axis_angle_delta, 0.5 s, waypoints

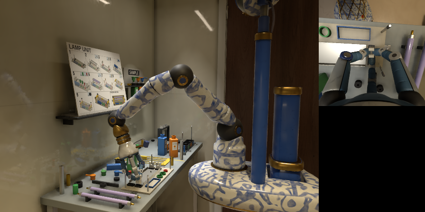R 407 226 50, -38 2 -92, 41 90 -15, 7, tips 0 -13 146, 10 5 145, -9 6 145. Base. Camera -36 1140 430, 35 -93 -8, -94 -35 0

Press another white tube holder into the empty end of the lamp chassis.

position: 0.0 0.0 -0.4; rotation: -0.41 0.73 -0.55 2.5; gripper: 0.0; thumb: 0.1 1.4 -0.8; index: -1.4 -1.4 -1.1; middle: 1.1 -0.7 -0.7
base: 0.0 0.0 0.0
